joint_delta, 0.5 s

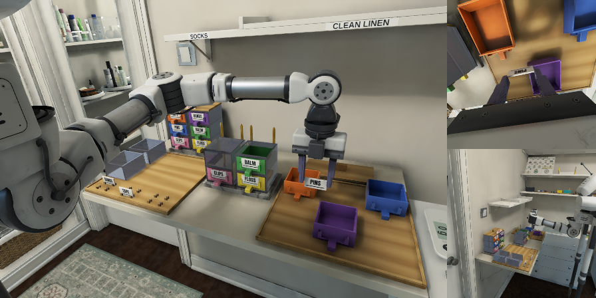R joints -8 99 90 92 81 91 96, 669 -340 105, 0 1 -100, 0 -100 -1, 53. Torso joints 657. Base. Camera 89 -408 456, 80 43 -42, 45 -89 -8

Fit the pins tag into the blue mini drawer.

R719483528205517507577495 B500500500
